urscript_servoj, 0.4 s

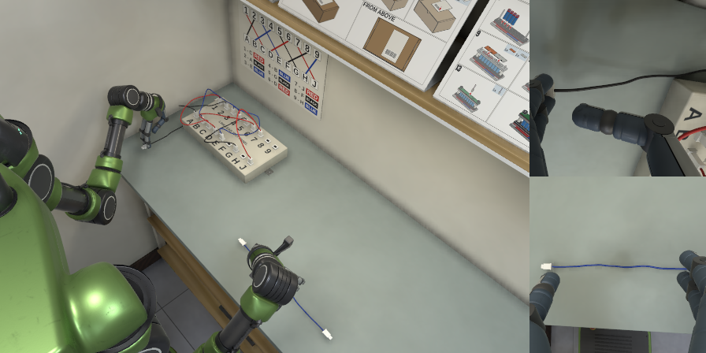R joints 7 1 137 54 -105 101, 491 -154 133, 50 14 -86, 7 -99 -12, 122, tips 0 -70 146, 12 69 147, -12 69 147. L joints 39 24 96 24 -77 152, 576 544 57, 15 1 -99, 98 11 15, 29, tips 0 -27 116, 12 -72 146, -12 -73 146. Torso joints 519. Base. Camera 53 -606 1218, 43 49 -76, 75 -66 0
servoj([0.1164, 0.0240, 2.3834, 0.9380, -1.8319, 1.7552]) # right
rq_move(7) # right
set_thumb([0.000, -0.070, 0.146]) # right
set_index([0.012, 0.069, 0.147]) # right
set_middle([-0.012, 0.069, 0.147]) # right
servoj([0.6727, 0.4109, 1.6765, 0.4255, -1.3439, 2.6465]) # left
rq_move(197) # left
set_thumb([0.000, -0.027, 0.116]) # left
set_index([0.012, -0.072, 0.146]) # left
set_middle([-0.012, -0.073, 0.146]) # left
set_torso([0.519])
set_base([0.000, 0.000, 0.0000])

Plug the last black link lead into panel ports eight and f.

servoj([0.1165, 0.0239, 2.3825, 0.9378, -1.8312, 1.7543]) # right
rq_move(8) # right
servoj([0.7437, 0.2874, 1.8713, 0.4719, -1.4387, 2.6153]) # left
rq_move(196) # left
set_index([0.012, -0.071, 0.147]) # left
set_middle([-0.012, -0.075, 0.146]) # left
set_base([0.000, 0.000, 0.0002])
